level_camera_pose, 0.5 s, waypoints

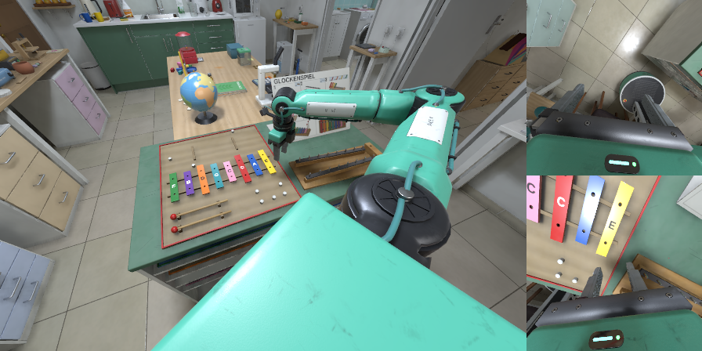R 68 474 539, 1 100 0, 58 0 82, 46. L -589 260 -132, 0 100 0, 69 0 72, 110. Base. Head -46 48. Camera 579, 0 75 67, 100 0 0
R517619385501600500558500582046 L353565217500600500569500572110 B500500500 E500500

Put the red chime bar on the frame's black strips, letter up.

R478628386501600500593499537046
